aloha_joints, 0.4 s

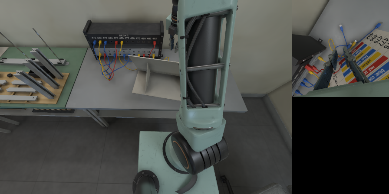R joints -24 30 -30 95 10 50 32, 581 -14 939, 15 -12 -98, -63 -78 -1, 22. Torso joints 287. Base. Camera -15 137 1405, 49 1 -87, 3 -100 0
[-0.424, 0.516, -0.522, 1.656, 0.175, 0.877, 0.556, 0.16, 0.287, 0.000, 0.000, 0.000]

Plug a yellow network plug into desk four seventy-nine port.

[-0.318, 0.596, -0.560, 1.489, 0.271, 1.078, 0.707, 0.16, 0.287, 0.000, 0.000, 0.000]
